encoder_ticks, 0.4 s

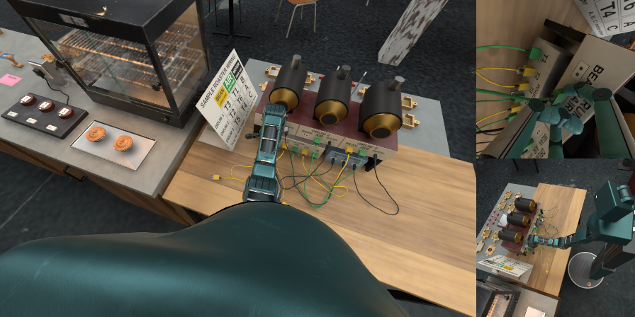R joints -7 32 72 -1 -99 13, 661 46 150, 70 -7 -71, 71 -8 70, 33, tips 0 30 106, 21 12 150, -19 11 150. Torso joints 834. Base. Head 19 60. Camera 94 22 852, 47 16 -87, 33 -94 0
1969,2410,2865,2039,920,2198,33,0,30,106,21,12,150,-19,11,150,834,0,0,2048,2266,2734

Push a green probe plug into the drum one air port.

1968,2408,2868,2040,918,2200,46,0,30,105,27,15,151,-27,16,151,834,0,0,2048,2266,2734
